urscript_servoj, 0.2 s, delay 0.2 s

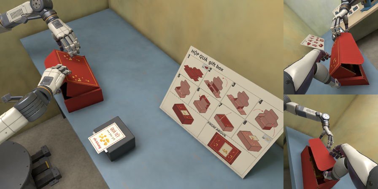R joints 34 27 -33 87 94 -51 -57, 596 -40 961, 20 55 -81, 28 76 59, 60, tips 15 9 124, 21 84 125, 4 85 126, -12 84 122, -28 87 109. L joints 35 24 -16 85 66 -75 -42, 624 161 951, 13 -21 -97, -50 83 -24, 92, tips 15 7 125, 20 -101 126, 4 -100 125, -13 -101 122, -27 -97 106. Torso joints 748. Camera 781 -718 1604, 14 64 -76, 98 -22 -1
servoj([0.5926, 0.4668, -0.5737, 1.5101, 1.6460, -0.8890, -0.9896]) # right
rq_move(95) # right
set_thumb([0.015, 0.009, 0.124]) # right
set_index([0.021, 0.084, 0.125]) # right
set_middle([0.004, 0.085, 0.126]) # right
set_ring([-0.012, 0.084, 0.122]) # right
set_little([-0.028, 0.087, 0.109]) # right
servoj([0.6100, 0.4157, -0.2789, 1.4922, 1.1492, -1.3120, -0.7320]) # left
rq_move(10) # left
set_thumb([0.015, 0.007, 0.125]) # left
set_index([0.020, -0.101, 0.126]) # left
set_middle([0.004, -0.100, 0.125]) # left
set_ring([-0.013, -0.101, 0.122]) # left
set_little([-0.027, -0.097, 0.106]) # left
set_torso([0.748])

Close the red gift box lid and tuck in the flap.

servoj([0.5939, 0.4863, -0.5646, 1.5338, 1.6485, -0.8955, -0.9676]) # right
rq_move(97) # right
set_thumb([0.015, 0.010, 0.124]) # right
set_index([0.020, 0.084, 0.125]) # right
set_middle([0.004, 0.084, 0.126]) # right
set_ring([-0.012, 0.085, 0.122]) # right
servoj([0.6970, 0.3820, -0.3599, 1.3441, 1.1103, -1.3448, -0.7893]) # left
rq_move(11) # left
set_thumb([0.015, 0.007, 0.124]) # left
set_index([0.020, -0.100, 0.125]) # left
set_little([-0.028, -0.100, 0.104]) # left
